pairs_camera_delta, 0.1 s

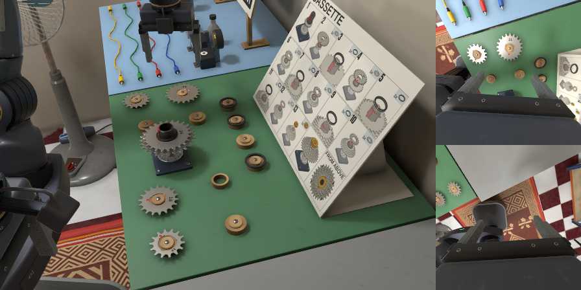R -206 158 486, 6 76 64, -10 65 -75, 110. L -104 -207 1060, 6 77 64, 99 2 -11, 105. Base. Camera 665, -7 -76 -64

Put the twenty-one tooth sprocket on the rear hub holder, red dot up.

L: position x=+4 y=+9 z=+51 rotation rx=+0.3 ry=+0.2 rz=+0.0 | base forward=+0 left=+0 turn_left=+0.0
